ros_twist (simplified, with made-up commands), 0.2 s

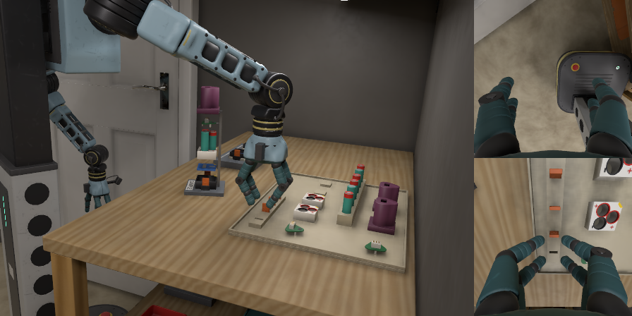R 202 -572 913, 0 0 -100, 49 -87 0, 24, tips 19 -20 131, 19 20 131, -19 20 131, -19 -19 131. L 181 248 588, 0 0 -100, 0 -100 0, 112, tips 19 66 131, 19 -66 131, -19 -66 131, -19 66 131. Base. Camera -372 -1151 1224, 63 73 -27, 77 -64 5

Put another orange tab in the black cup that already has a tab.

right_twist: {linear: {x: 0.002, y: -0.004, z: -0.018}, angular: {x: 0.00, y: 0.00, z: -0.04}}
right_gripper: {position: 0.023}
right_thumb: {thumb_x: 0.000, thumb_y: 0.000, thumb_z: 0.000}
right_index: {index_x: 0.000, index_y: 0.000, index_z: 0.000}
right_middle: {middle_x: 0.000, middle_y: 0.000, middle_z: 0.000}
right_ring: {ring_x: 0.000, ring_y: 0.000, ring_z: 0.000}
left_twist: {linear: {x: 0.000, y: 0.000, z: 0.000}, angular: {x: 0.00, y: 0.00, z: 0.00}}
left_gripper: {position: 0.112}
left_thumb: {thumb_x: 0.000, thumb_y: 0.000, thumb_z: 0.000}
left_index: {index_x: 0.000, index_y: 0.000, index_z: 0.000}
left_middle: {middle_x: 0.000, middle_y: 0.000, middle_z: 0.000}
left_ring: {ring_x: 0.000, ring_y: 0.000, ring_z: 0.000}
cmd_vel: {linear: {x: 0.000, y: 0.000}, angular: {z: 0.00}}
